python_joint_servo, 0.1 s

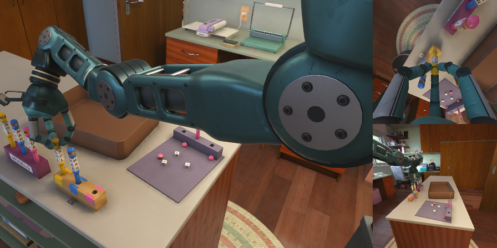R joints 28 63 36 40 -110 81, 608 -201 168, 0 0 -100, -13 -99 0, 15, tips 0 -16 153, 14 8 153, -14 8 153. Torso joints 672. Base. Camera 158 244 614, 20 -80 -56, -96 -28 6
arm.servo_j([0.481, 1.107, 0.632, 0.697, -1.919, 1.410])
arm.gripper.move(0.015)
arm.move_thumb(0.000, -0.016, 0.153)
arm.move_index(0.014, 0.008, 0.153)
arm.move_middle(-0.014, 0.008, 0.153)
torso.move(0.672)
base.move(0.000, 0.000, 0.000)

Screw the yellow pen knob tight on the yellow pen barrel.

arm.servo_j([0.482, 1.096, 0.652, 0.701, -1.916, 1.430])
arm.gripper.move(0.000)
arm.move_thumb(0.000, -0.012, 0.151)
arm.move_index(0.009, 0.005, 0.150)
arm.move_middle(-0.009, 0.005, 0.150)
